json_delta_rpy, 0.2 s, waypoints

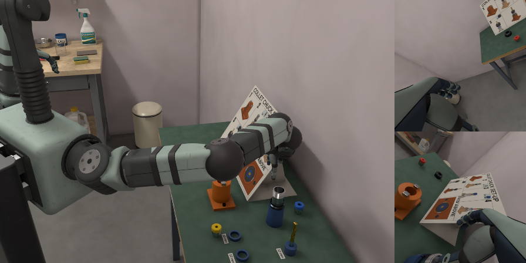R 542 -429 202, 0 1 -100, 81 58 1, 60, tips 13 3 105, 20 75 105, 5 76 105, -8 34 56. L 304 419 372, 0 0 -100, -100 0 0, 81, tips 13 10 103, 18 -89 104, 3 -89 105, -11 -90 102. Base. Camera -332 -832 895, 67 54 -51, 63 -77 1

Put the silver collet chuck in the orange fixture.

{"right": {"position": {"x": -0.1, "y": -33.3, "z": -24.5}, "rotation": {"roll": -0.5, "pitch": 0.2, "yaw": 2.5}, "grip": 0.75, "thumb": {"thumb_x": 0.1, "thumb_y": -0.1, "thumb_z": -0.6}, "index": {"index_x": -0.1, "index_y": -0.2, "index_z": 0.0}, "middle": {"middle_x": 0.0, "middle_y": -0.7, "middle_z": 0.0}, "ring": {"ring_x": -0.1, "ring_y": 0.0, "ring_z": -0.3}}, "left": {"position": {"x": 0.1, "y": -0.5, "z": 0.2}}, "base": {"forward": 0.0, "left": 0.1, "turn_left": 0.0}}
